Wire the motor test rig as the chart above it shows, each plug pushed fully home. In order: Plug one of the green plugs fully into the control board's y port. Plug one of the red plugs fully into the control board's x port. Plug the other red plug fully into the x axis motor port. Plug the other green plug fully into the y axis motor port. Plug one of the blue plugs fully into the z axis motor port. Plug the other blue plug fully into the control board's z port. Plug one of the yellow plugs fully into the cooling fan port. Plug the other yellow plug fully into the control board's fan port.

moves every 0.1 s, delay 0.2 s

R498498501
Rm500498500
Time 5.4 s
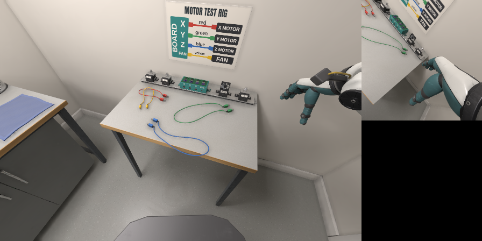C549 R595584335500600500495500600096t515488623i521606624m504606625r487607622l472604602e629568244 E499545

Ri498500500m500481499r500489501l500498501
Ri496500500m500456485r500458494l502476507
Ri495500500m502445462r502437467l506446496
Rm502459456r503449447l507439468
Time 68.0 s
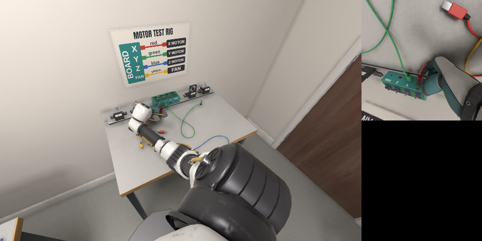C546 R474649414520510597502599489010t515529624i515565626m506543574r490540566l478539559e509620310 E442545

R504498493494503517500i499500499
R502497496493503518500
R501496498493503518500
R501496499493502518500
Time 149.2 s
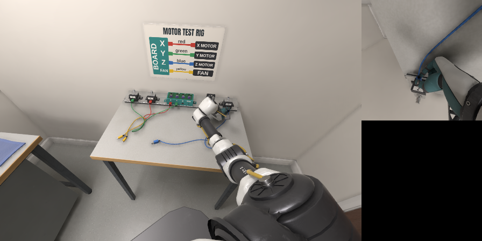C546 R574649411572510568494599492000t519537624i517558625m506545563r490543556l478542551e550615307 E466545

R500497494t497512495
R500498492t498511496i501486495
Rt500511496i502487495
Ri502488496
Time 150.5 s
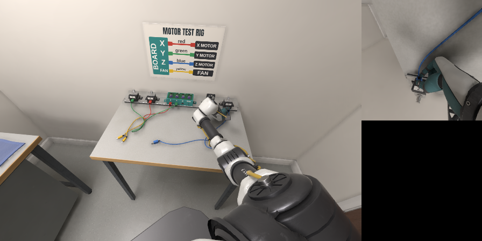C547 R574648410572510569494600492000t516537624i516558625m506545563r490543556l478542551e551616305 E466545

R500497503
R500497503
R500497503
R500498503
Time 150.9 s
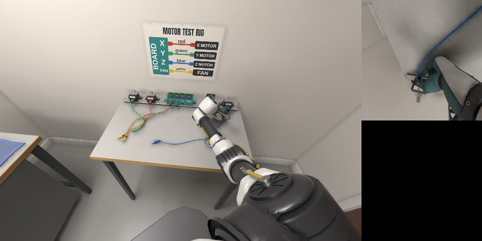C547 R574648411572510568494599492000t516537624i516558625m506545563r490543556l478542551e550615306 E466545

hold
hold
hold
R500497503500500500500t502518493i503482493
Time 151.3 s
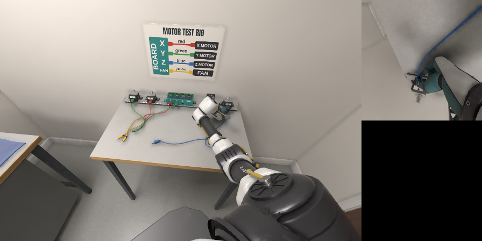C546 R574648412572510568494599492000t516537624i516558625m506545563r490543556l478542551e549615307 E466545

R500498504499500499500t502519493i503481492
R500498505499500498500t501519493
R500498505498499498500
R500498504498499498500
R500498505
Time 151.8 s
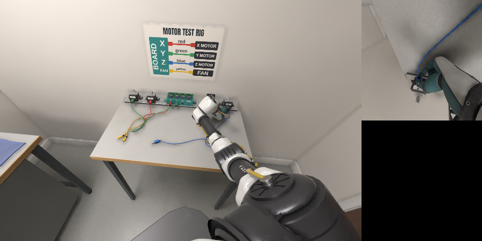C546 R574648412573510568495599491000t517537624i517558625m506545563r490543556l478542551e548614308 E466545

R500498505500500499500
hold
hold
R501497501
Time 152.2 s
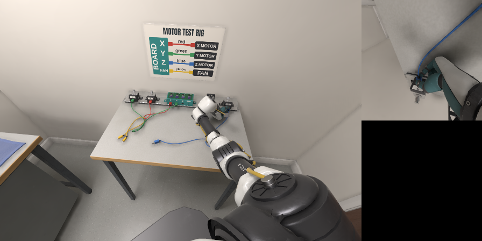C546 R574649413573510568498599488000t518537624i517558625m506545563r490543556l478542551e546613310 E466545

R502497498t499514495i501485494
Rt500505499i501495499
Rt501499500i501501500
Rt501497500i501503500
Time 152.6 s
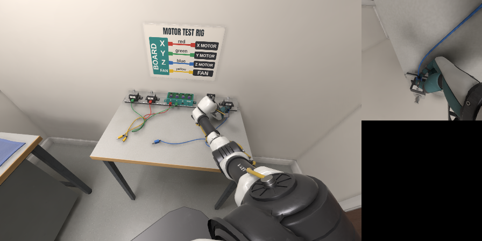C546 R574649413573510568498599488000t517537624i516558625m506545563r490543556l478542551e547614309 E466545

Rt501496500i500503500
Rt500497500
hold
Rt499498500i499501500m500499504r500499504l500499503
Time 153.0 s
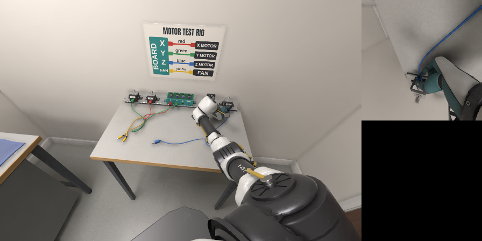C547 R574648412573510568498599489004t518534624i517561625m506545563r490543556l478542551e547614308 E466545

Rt498498500m500499506
R499498498t498498500i499501500m500499508r500498507l501498506
R500498498500500501500i499501500l500499504
R500498495502501507500t499499500m500500505r500500503l500500503
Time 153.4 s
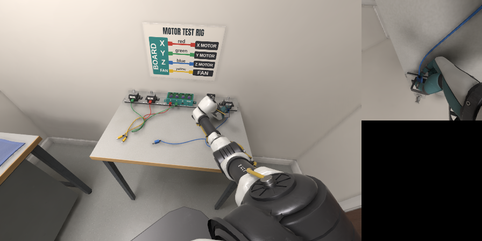C547 R574648412573509568498599489007t517532624i517563626m506544565r490542558l478541552e547614308 E466545

R501498491504501514500m500500502r500500502l500500502
R501498489505502518500m500500502r500500502
R501498489505502518500m500500502
R500497493505502518500r500500502l501500501
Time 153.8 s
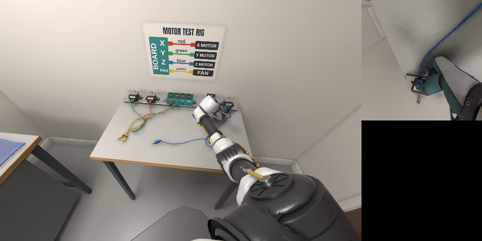C547 R574649411572515568489599491009t516530624i515564626m506543573r490541564l478540557e552615306 E466545

R500497496505502518500
R501496499505502519500
R501497499505502519500
R501496499505501519500l500499501
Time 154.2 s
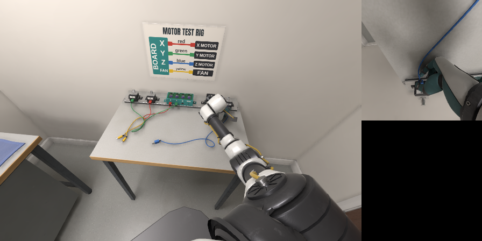C547 R574649408569528567464593498009t516530624i515564626m507543574r490541566l479540559e563614303 E466545

R500496498504501518500
R500496498503501511500
hold
R499499499500500501500
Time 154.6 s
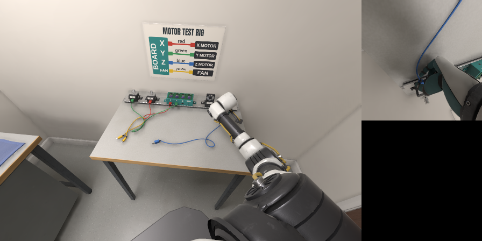C547 R575649408561541568442581504009t516530624i515564626m507543574r490541566l479539560e575610301 E466545

hold
hold
hold
R499497499
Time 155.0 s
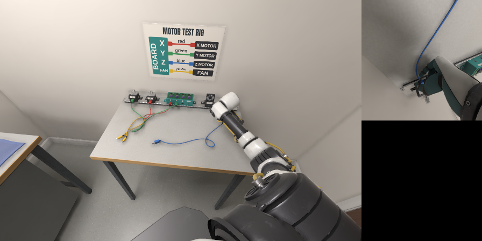C547 R574649408560543568438579505009t516530624i515564626m507543574r490541566l479539560e577609300 E466545

R499496500t499504500i500494500
R498496500
Rt500504500i501494500
Rt500504500i501494500
Rt500504500i501494500
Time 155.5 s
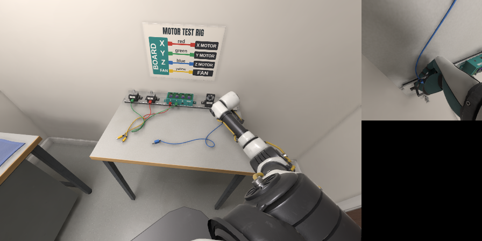C547 R574648409560543568438579505004t515533624i515560626m507543575r490541566l479539560e577609301 E466545

Rt500504500i501494499
Ri501493498
R500498499t500506498i501492497m500500499r500500499
Rt501514495i502484494m500500497r500500497l500501498
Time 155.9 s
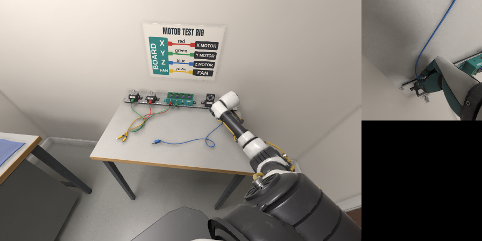C547 R574648409560543568438579505000t515536625i516555626m506543575r490541566l479539560e577609301 E466545

Rt502522491i504477490l501500497
Rt503523491i505476489m500500497r500500497l501501497
R500497500m500500497r500500497l501501497
R499497502t503520492i504480491m500500497r500500497
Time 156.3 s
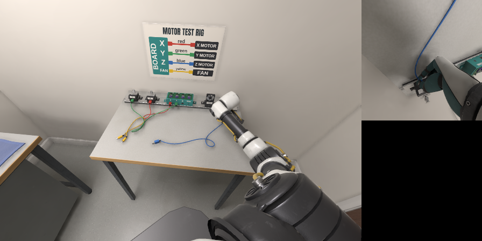C547 R574648409560543568438579505000t515537624i516552626m507543572r490541564l479539558e577609301 E466545

R499497504t502513496i503486495m500500497r500500497l500500498
R499497505t502515495i503484494m500500497r500500497l500500498
R500497506t501518493i503482492m500500497l500500498
R500497507t501520492i502479490m500500497r500501497l500501498
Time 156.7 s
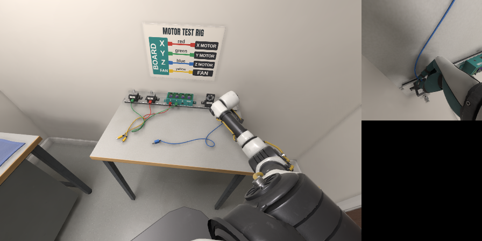C546 R574648409560543567438579505000t516537624i518553626m507543568r490541560l479540555e576609302 E466545

Rt501523491i503477489m500500497l500501498
Ri504476489m500501498
Rm500501498r499501499l500501499
Rm500501499l500501499
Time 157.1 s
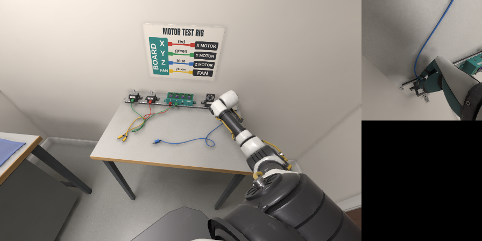C546 R574648410560544567438579504000t516537624i517552625m507544564r490541557l478541552e574609303 E466545

hold
R500498506
R499499508
R498499508
hold
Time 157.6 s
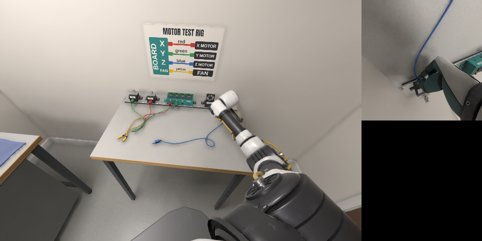C546 R574648410560544567438579504000t517536624i518552626m507545563r490542556l478542551e574609303 E466545

hold
hold
hold
R499497507
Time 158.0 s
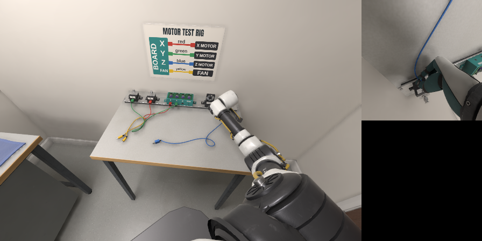C546 R574649411560543567438579504000t518536624i518552626m507545563r490542556l478542551e573609303 E466545

R499497509
R498497509
hold
hold
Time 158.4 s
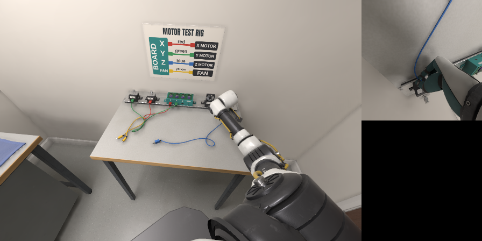C546 R574649412560543567438579504000t518536625i518552626m507545563r490542556l478542551e572610304 E466545

R499497510
R498497511
hold
hold
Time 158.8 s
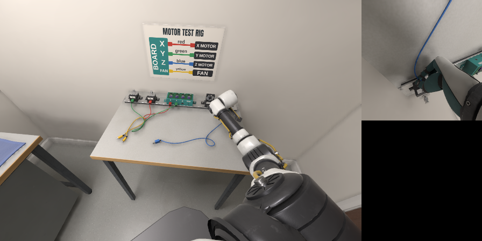C546 R573649412561544567439579504000t519536625i518551626m507545563r490542556l478542551e571610305 E466545

hold
R500498504
R501498498r500501499
R501498497t498517493i501485493m500500502r500500501l500499501
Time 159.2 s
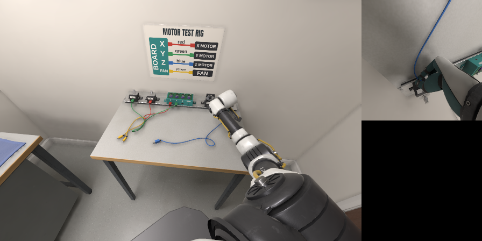C546 R573649413561544566439579504000t519535625i518551626m507545563r490542556l478542551e570610306 E466545

Rt497503498i499502499m500499507r500498506l501499502
Rt498493499i498514500m500499507l501498507
R498497500t498492500i498515500m500500506r500499508l501498505
Rt498491501i498515500m500500505l500499503
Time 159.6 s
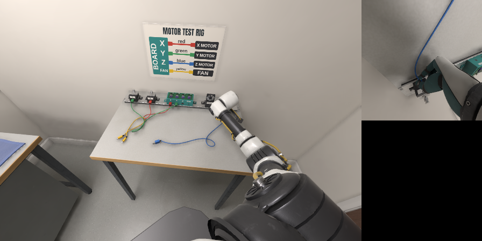C547 R574649410560543567439579505000t517535624i516553625m507544567r490541560l478541553e574609302 E466545

Rt499496501i499506500m500499503r500500502l500500502
Ri500501500m500500502r500500501
R499497497t500501500i500498500
R494493492l500500501
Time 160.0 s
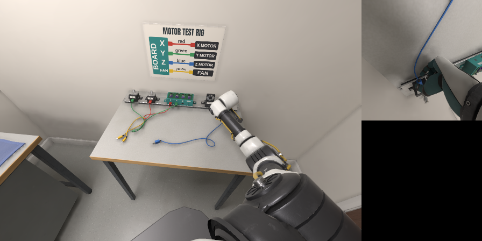C547 R574649411560543568438579505014t515527625i515568625m507543573r490540565l478539558e574609302 E466545

R487488485
R479479477501500503500
R475471472501500506500l501500501
R472463469501500508500
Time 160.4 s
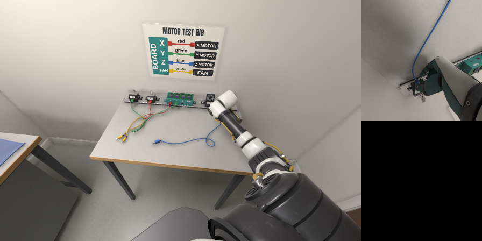C547 R570646407560543568438579505012t515528625i515566625m507544574r490540566l478539559e576609300 E466545

R472463469501500509500
R480474478500500506500
hold
hold
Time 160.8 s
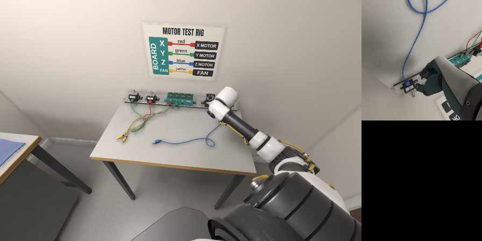C547 R560633396555548569430572506012t515528625i515566625m507544574r490540566l479539560e588603297 E466545

hold
hold
R499498499
hold
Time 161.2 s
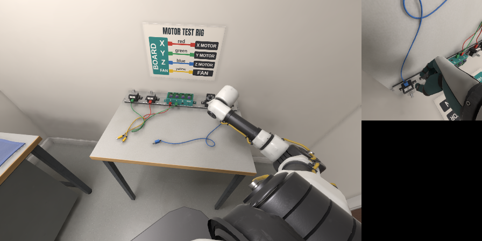C547 R559633394554549568430571505012t515528625i515566625m507544574r490540566l479539560e591600297 E466545

hold
R499498499
hold
hold
R498499499
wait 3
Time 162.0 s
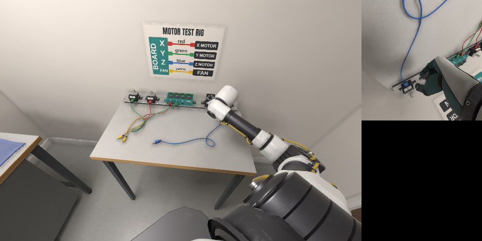C547 R559633394554549568430571505012t515528625i515566625m507544574r490540566l479539560e590600297 E466545

B501501499
B506507492
B515518479
R497497500500500500500 B525530465
R494497500 B532538457
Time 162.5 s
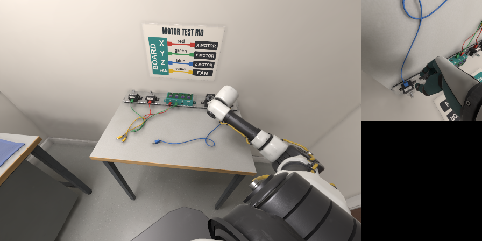C547 R558633394554549568429571505012t515528625i515566625m507544574r490540566l479539560e589601297 E466545

B534540456
B531535461
B522525471
B511513485
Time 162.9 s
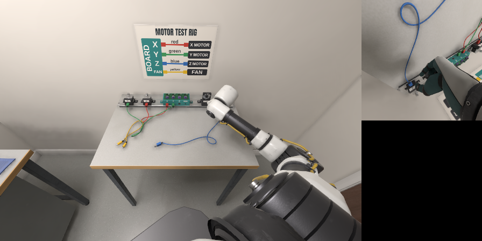C546 R558632394554549568430571505012t515528625i515566625m507544574r490540566l479539560e590601297 E466545

hold
hold
hold
hold
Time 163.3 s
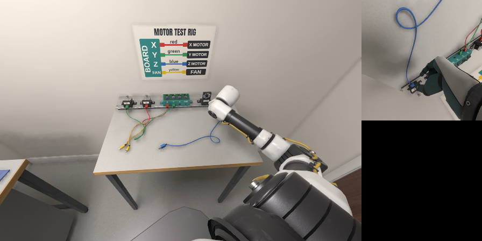C547 R560633394554549568430571505012t515528625i515566625m507544574r490540566l479539560e593599297 E466545

hold
hold
hold
hold
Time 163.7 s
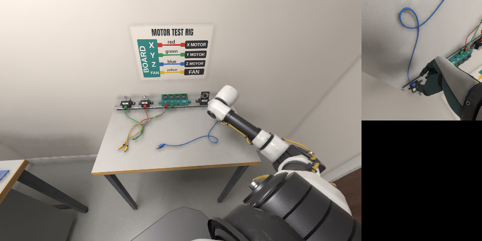C547 R559633394554549568429571505012t515528625i515566625m507544574r490540566l479539560e590600297 E466545

hold
hold
R492495499500503506500t500499500i500501500
R484491500500507513500
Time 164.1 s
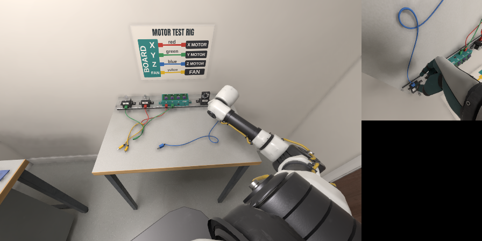C547 R559633394554549568429571505012t515528625i515566625m507544574r490540566l479539560e590600297 E466545

R476487500499511520500
R472487498497513523500
R471487496496514525500
R470488494495515526500
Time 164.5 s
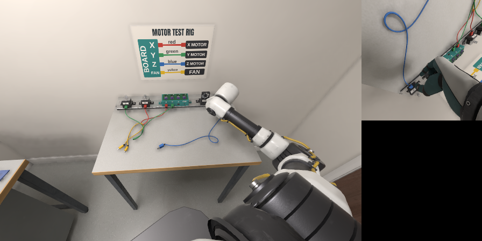C547 R554631394552558563420559511014t515527625i515567625m507544574r490540566l479539560e590599299 E466545

R471489492493515526500
R471491489492515526500
R471493487491515525500
R472495485490515524500
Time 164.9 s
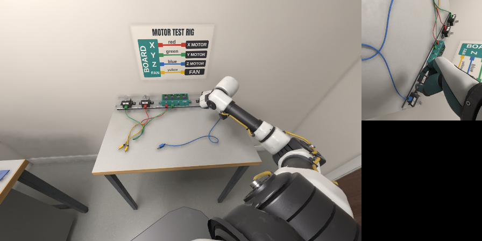C547 R542627391539578548408530525014t515527625i515567625m507544574r490540566l479539560e590596301 E466545

R472496484489515524500
R473497482487514524500
R474499481486514523500
R474500479486514522500
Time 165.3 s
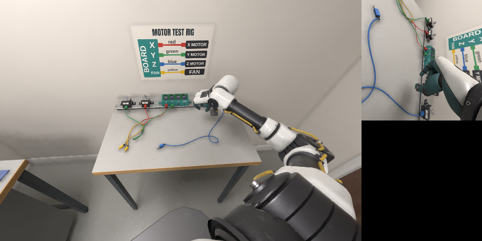C547 R532626386522592533408508540014t515527625i515567625m507544574r490540566l479539560e594592301 E466545

R475502478485514522500
R475504476484514522500
R476505475483514521500
R476506474482514520500
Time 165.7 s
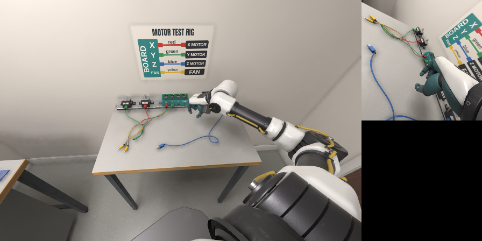C547 R519627376493599509420488559014t515527625i515567625m507544574r490540566l479539560e598587300 E466545

R478507473481513520500
R478509472480513520500
R480511472480512519500
R481513472480512518500
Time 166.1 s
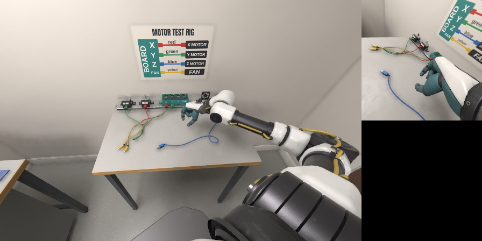C547 R509630365465593489437486576014t515527625i515567625m507544574r490540566l479539560e601585297 E466545

R483517474482511516500
R485521477484509513500
R490527484490505508500
R495529492
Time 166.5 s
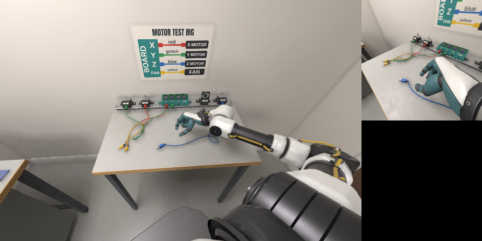C547 R502635354441577473453495588014t515527625i515567625m507544574r490540566l479539560e601592291 E466545

R497521497
hold
R499500500
hold
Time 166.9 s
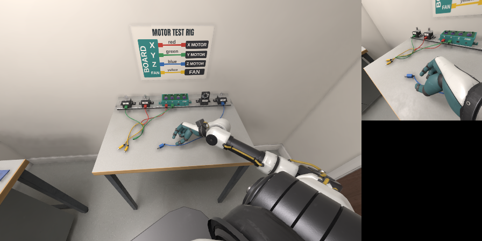C547 R499645350435569469458500591014t515527625i515567625m507544574r490540566l479539560e596605283 E466545

hold
hold
R491501500500498500500
R483503500500495500500
R473505501500492500500
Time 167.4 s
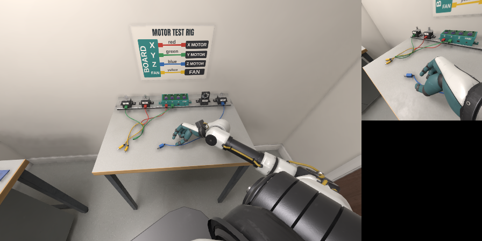C547 R499645350435570469457500590014t515527625i515567625m507544574r490540566l479539560e595606283 E466545

R468506501500490500500
R467508501500490500500
R472510500500491500500
R482512499
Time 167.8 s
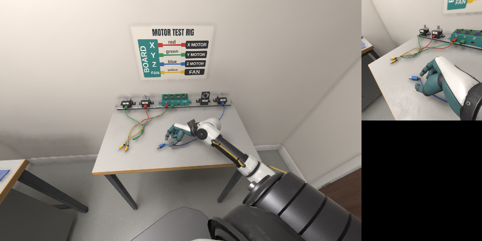C547 R490648350438569463449500586014t515527625i515567625m507544574r490540566l479539560e582617283 E466545

R492513499501497500500
R498511499
R500508500
hold
